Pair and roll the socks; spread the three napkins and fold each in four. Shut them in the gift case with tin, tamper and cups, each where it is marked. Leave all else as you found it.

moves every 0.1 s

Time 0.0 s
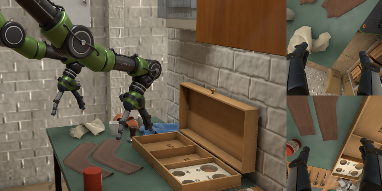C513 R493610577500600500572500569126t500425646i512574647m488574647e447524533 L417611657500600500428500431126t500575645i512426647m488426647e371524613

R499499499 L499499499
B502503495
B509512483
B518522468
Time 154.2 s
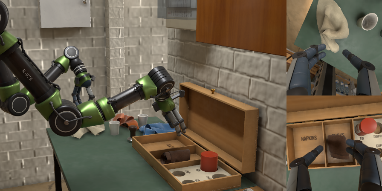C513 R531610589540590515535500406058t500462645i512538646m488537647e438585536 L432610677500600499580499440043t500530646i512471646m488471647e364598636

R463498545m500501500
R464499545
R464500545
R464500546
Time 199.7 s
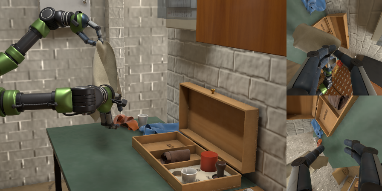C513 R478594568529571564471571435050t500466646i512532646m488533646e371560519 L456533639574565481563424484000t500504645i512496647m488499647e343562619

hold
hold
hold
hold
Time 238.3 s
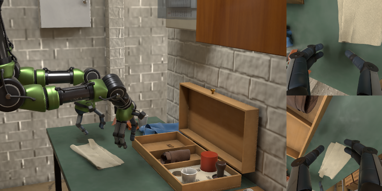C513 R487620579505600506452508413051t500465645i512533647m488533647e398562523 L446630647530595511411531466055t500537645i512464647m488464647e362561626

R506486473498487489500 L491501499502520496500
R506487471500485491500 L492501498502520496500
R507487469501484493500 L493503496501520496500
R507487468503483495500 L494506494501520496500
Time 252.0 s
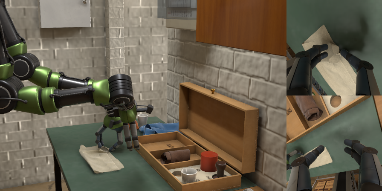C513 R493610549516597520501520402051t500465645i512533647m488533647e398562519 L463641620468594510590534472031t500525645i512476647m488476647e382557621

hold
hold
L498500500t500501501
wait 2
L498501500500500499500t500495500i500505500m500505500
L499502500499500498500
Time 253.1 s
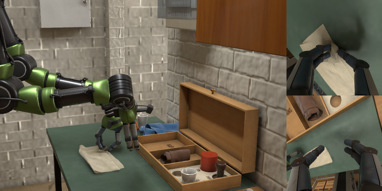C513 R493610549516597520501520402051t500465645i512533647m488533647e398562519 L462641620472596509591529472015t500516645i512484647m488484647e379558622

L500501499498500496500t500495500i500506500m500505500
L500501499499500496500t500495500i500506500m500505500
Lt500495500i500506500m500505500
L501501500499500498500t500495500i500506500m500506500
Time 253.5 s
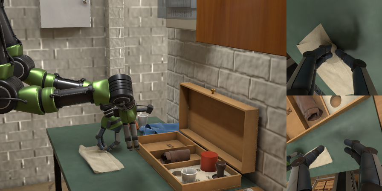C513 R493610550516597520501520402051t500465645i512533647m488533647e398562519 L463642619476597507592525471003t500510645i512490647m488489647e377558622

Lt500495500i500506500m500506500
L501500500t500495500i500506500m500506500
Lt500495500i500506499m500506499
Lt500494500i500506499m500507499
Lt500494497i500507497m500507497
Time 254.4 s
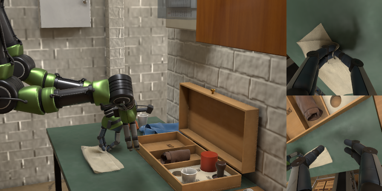C513 R493610550516597520501520402051t500465645i512533647m488533647e398562519 L463642619477597507593524471000t500506646i512496647m488494647e377558622

hold
hold
R498498501502501500500t500502500i500498500m500498500 L497493504500500497500
R497496501504502501500t500508499i500493499m500494499 L495486509499500495500
R496494502507503502500t500503499i500497499m500498499 L492475516498500492500
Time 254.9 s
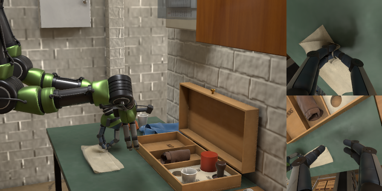C513 R493609550516596523499523403043t500469645i512530647m488530646e398562519 L463639621480598506593521471000t500505645i512496647m488496647e374559622

R494492503509505502500t500509498i500492498m500492498 L490467520497500489500
R492491504510506503500t500499500i500501500m500500501 L489461522496500488500
R491490504511506503500t500498501m500501501 L489458521496500487500
R491489505512506502500 L491456519496500487500
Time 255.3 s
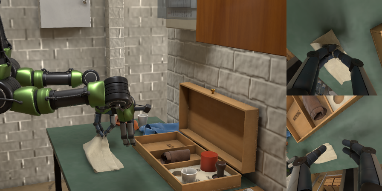C513 R491606551515593533492534406042t500470645i512529646m488529647e395562519 L460627628494600501595506471000t500505645i512496647m488496647e362561623

R490489505512507501500 L492456516496500486500
R490488506513507500500 L494455514496500487500
R488488507513507499500 L494454512496501487500
R488487507513506499500 L495453511496501487500
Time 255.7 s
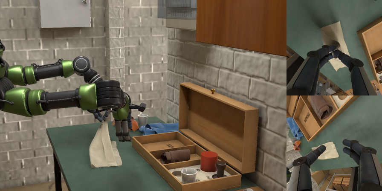C513 R488602554518588545485548413043t500469645i512529646m488530647e390562519 L458611632510599497595490470000t500505645i512496647m488496647e352562623

R487487508513506499500 L496453510496501487500
R487487508513506499500 L496453509496500488500
R486488509513506499500 L497453508496500488500
R486487509513506498500 L496454507496500488500
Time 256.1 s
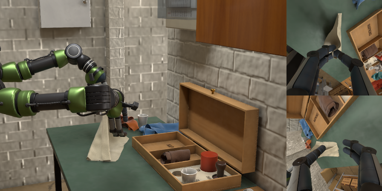C513 R484598557522580556480560423043t500469645i512529646m488530647e383562520 L458595635524597492592474471000t500505645i512496647m488496647e347562622

R485487510514507498500 L497453507496501487500t500476486
R484487511515507498500 L497453507496501486500
R485488512516508499500 L497454506496501485500
R485489513516507504500 L497455504496500486500
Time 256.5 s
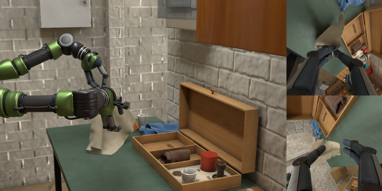C513 R479593561528569567474573436043t500469645i512529646m488530647e374561521 L457580637540591487586458472000t500505645i512496647m488496647e343562620

R486490513515506509500 L497457503496500488500
R486490513514505514500 L498459502497500490500
R487491513513505517500 L498460501497501492500
R487491514513504519500 L498461501498501493500
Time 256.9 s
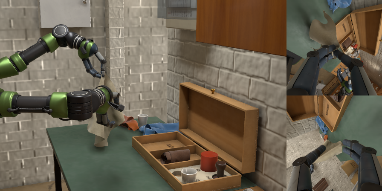C513 R474590566522561576459576451043t500469645i512529646m488530647e369560521 L457566638550585483581448473000t500504645i512496647m488496647e343562619

R487492514512503519500 L498461501498500493500
R487491513512503519500 L498463501498500493500
R487492513512503519500 L498464501497500493500
R488493513512504520500 L498465501497501493500
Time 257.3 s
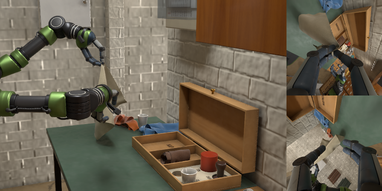C513 R470587571512554583440571463043t500469645i512529646m488530647e367559520 L457553639556580481576441475000t500504645i512496647m488495647e345562620

R488493513512504520500 L498467501498501493500
R488494512512503520500 L498469500498501493500
R488494512513503519500 L498471500498500493500
R489495512513503519500 L498474500498500493500
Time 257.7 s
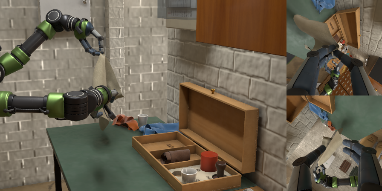C513 R466585575504543590423559475043t500469645i512529646m488530647e365559519 L457543639562575479571434476000t500504645i512496647m488495647e347562621

R490496513512504519500 L498476500498500493500
R490496513512504519500 L498480500498500494500
R490497512512504519500 L498483500497500494500
R491498512512503519500 L498486500497501493500
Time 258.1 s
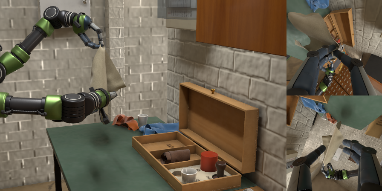C513 R463584580500530595411543486043t500469645i512529646m488530647e363558517 L457536639568570477566428478000t500504645i512496648m488495647e348562621

R492499512512503519500 L498489500498501493500
R493499510510503516500 L499493500498500494500
R494500507508502513500 L499496500499500495500
R496499504 L499498500499500497500
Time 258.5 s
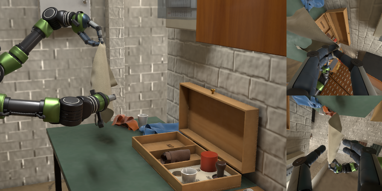C513 R461583583498519598404527493043t500469645i512529646m488530647e362558516 L457534639572565475561424479000t500504645i512496648m488495647e347562620

hold
L499500499
hold
hold
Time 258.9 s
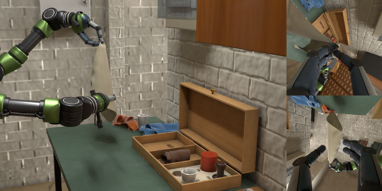C513 R461583584498518598404526493043t500469645i512529646m488530647e362558515 L457534639573564475561423479000t500504645i512496648m488495647e346562620

hold
hold
hold
hold
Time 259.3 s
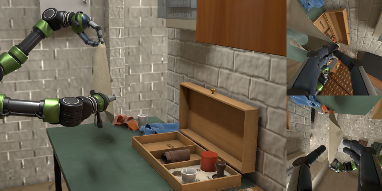C513 R461583584498518598404526493043t500469645i512529646m488530647e362558515 L457534639572564475561423479000t500504645i512496648m488495647e346562620

hold
hold
hold
hold
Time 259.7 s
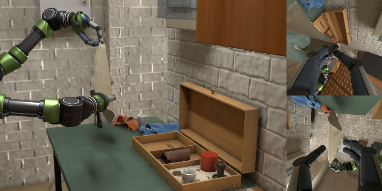C513 R461583584498518598404526493043t500469645i512529646m488530647e362558515 L457534639572564475561423479000t500504645i512496648m488495647e346562620

hold
hold
hold
hold
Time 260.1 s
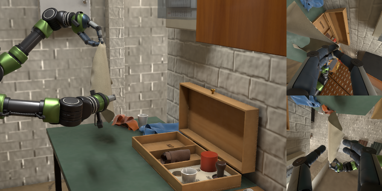C513 R461583584498518598404526493043t500469645i512529646m488530647e362558515 L457534639572564475561423479000t500504645i512496648m488495647e346562620

hold
hold
hold
hold
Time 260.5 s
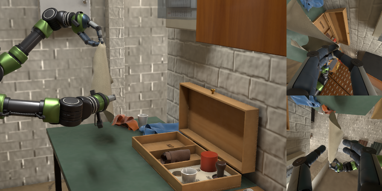C513 R461583584498518598404526493043t500469645i512529646m488530647e362558515 L457534639572564475561423479000t500504645i512496648m488495647e346562620

hold
hold
hold
hold
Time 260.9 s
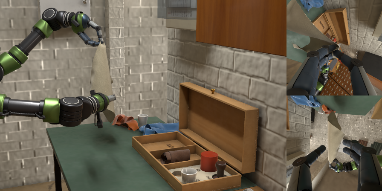C513 R461583584498518598404526493043t500469645i512529646m488530647e362558515 L457534639572564475561423479000t500504645i512496648m488495647e346562620

hold
hold
hold
hold
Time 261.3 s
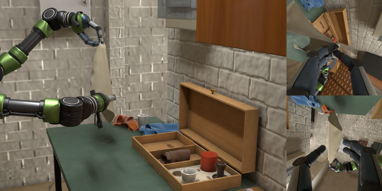C513 R461583584498518598404526493043t500469645i512529646m488530647e362558515 L457534639572564475561423479000t500504645i512496648m488495647e346562620

hold
hold
hold
hold
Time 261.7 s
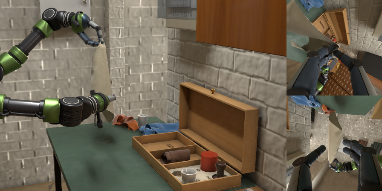C513 R461583584498518598404526493043t500469645i512529646m488530647e362558515 L457534639572564475561423479000t500504645i512496648m488495647e346562620

hold
hold
hold
hold
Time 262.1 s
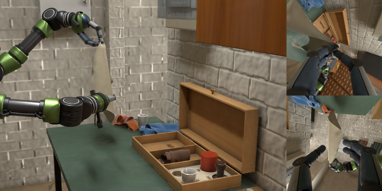C513 R461583584498518598404526493043t500469645i512529646m488530647e362558515 L457534639572564475561423479000t500504645i512496648m488495647e346562620

hold
hold
hold
hold
